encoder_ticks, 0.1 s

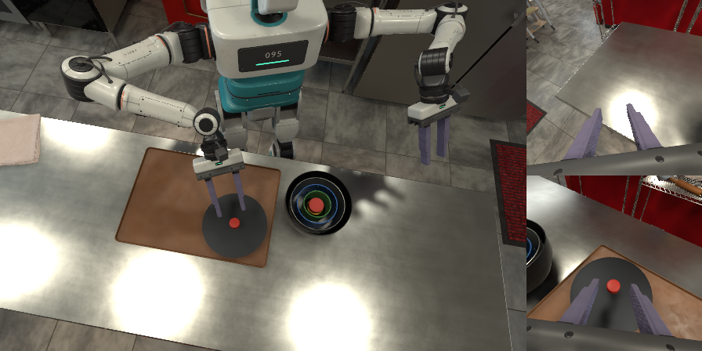R joints 122 53 -119 128 -122 62 80, 531 -197 1056, 70 7 -71, 9 -100 0, 58. L joints 118 75 -94 119 -108 84 57, 514 387 1147, 64 17 -75, 25 -97 0, 46. Torso joints 380. Camera 764 -176 1883, -35 10 -93, 20 98 3
3438,2653,694,3502,665,2752,2956,58,3396,2907,973,3402,823,3006,2697,46,380

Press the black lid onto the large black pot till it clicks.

3395,2628,669,3471,600,2721,2986,58,3396,2906,973,3402,823,3006,2697,46,380
